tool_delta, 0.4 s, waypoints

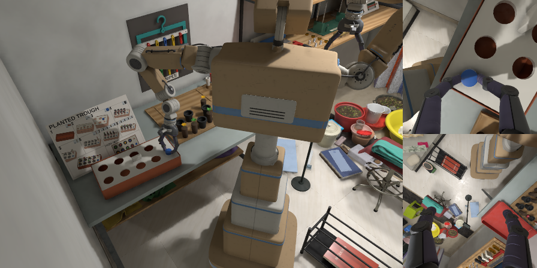R 571 600 1169, 0 100 0, -95 0 31, 126, tips 0 -74 146, 0 74 147. L -223 1038 1066, -15 95 -27, -88 0 47, 25, tips 0 20 145, 0 -21 146. Base. Camera 1127, -4 66 75, 100 5 0

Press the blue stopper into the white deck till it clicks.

R500500500500500500500 L499500502500500500500t500502500i500498500
